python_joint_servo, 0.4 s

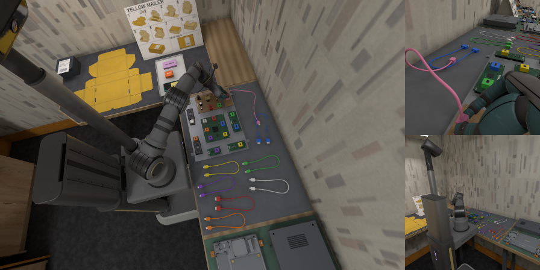R joints -45 67 24 59 110 -90 7, 468 341 47, 64 0 -77, 0 -100 0, 2, tips 14 29 104, 14 49 106, 6 38 53. Torso joints 530. Base. Camera 307 -238 903, -2 41 -91, 97 -22 -12
arm.servo_j([-0.791, 1.176, 0.421, 1.038, 1.922, -1.575, 0.120])
arm.gripper.move(0.002)
arm.move_thumb(0.014, 0.029, 0.104)
arm.move_index(0.014, 0.049, 0.106)
arm.move_middle(0.006, 0.038, 0.053)
torso.move(0.530)
base.move(0.000, 0.000, 0.000)

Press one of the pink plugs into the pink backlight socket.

arm.servo_j([-0.774, 1.189, 0.448, 1.009, 1.958, -1.586, 0.045])
arm.gripper.move(0.000)
arm.move_thumb(0.016, 0.055, 0.093)
arm.move_index(0.018, 0.024, 0.092)
